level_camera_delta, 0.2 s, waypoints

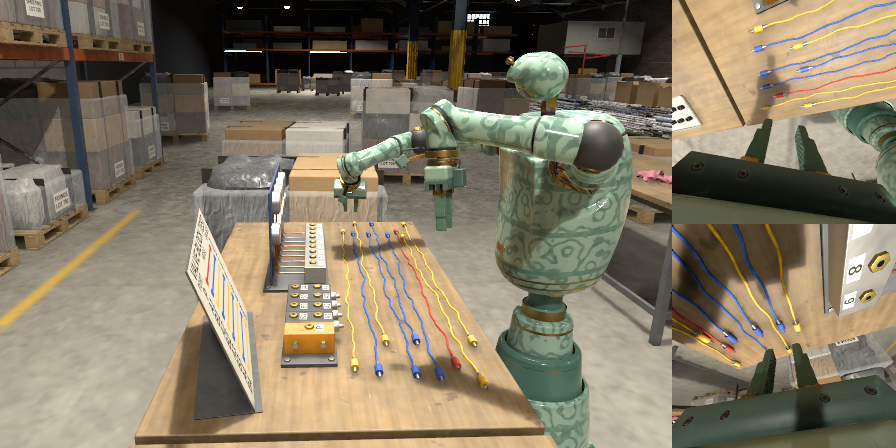R 57 482 1828, 4 83 56, -100 -1 9, 24. L 229 313 1066, 6 98 -16, 45 12 89, 33. Base. Camera 610, 0 28 96, 100 -1 0

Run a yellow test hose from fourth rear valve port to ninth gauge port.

R495501511500499500500 L465500492495519498500 B500500500
